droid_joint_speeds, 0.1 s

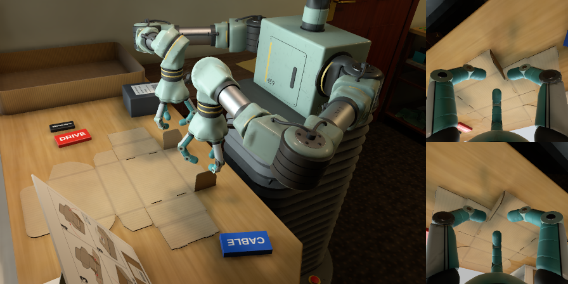R joints 85 30 -76 120 -134 128 133, 408 -99 927, 0 0 -100, -2 100 0, 41, tips 0 -28 132, 25 14 133, -25 14 132. L joints 88 32 -80 121 -129 122 138, 404 111 927, 0 0 -100, -1 100 0, 41, tips 0 28 133, 25 -14 132, -24 -14 133. Torso joints 302. Base. Camera 773 750 1482, -43 -71 -55, -88 48 6

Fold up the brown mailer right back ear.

[-0.01, 0.20, 0.02, -0.10, 0.05, -0.10, -0.24, 0.71, 0.000, 0.000, 0.000, 0.000, 0.000, 0.000, 0.000, 0.000, 0.000, 0.02, -0.07, -0.04, -0.21, -0.01, -0.03, -0.11, 0.70, 0.000, 0.025, 0.010, 0.029, -0.020, 0.025, -0.034, -0.020, 0.025, 0.000, 0.000, 0.000, 0.00]
